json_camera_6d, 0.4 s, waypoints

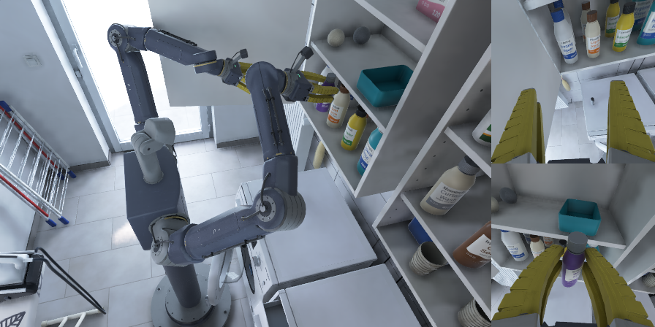R 253 -225 908, 88 0 47, 33 71 -63, 33. L 52 -324 1186, 82 15 56, 22 81 -54, 110. Camera 1343, 2 -67 -74
{"right": {"position": [0.253, -0.225, 0.908], "rotation": [0.326, -0.708, -0.626, 0.333, 0.706, -0.625], "gripper": 0.033}, "left": {"position": [0.052, -0.324, 1.186], "rotation": [0.532, -0.564, -0.632, 0.219, 0.812, -0.540], "gripper": 0.110}}

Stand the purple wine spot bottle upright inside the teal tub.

{"right": {"position": [0.250, -0.246, 0.878], "rotation": [0.304, -0.689, -0.658, 0.244, 0.724, -0.645], "gripper": 0.002}, "left": {"position": [0.052, -0.324, 1.185], "rotation": [0.531, -0.564, -0.632, 0.218, 0.812, -0.541], "gripper": 0.110}}
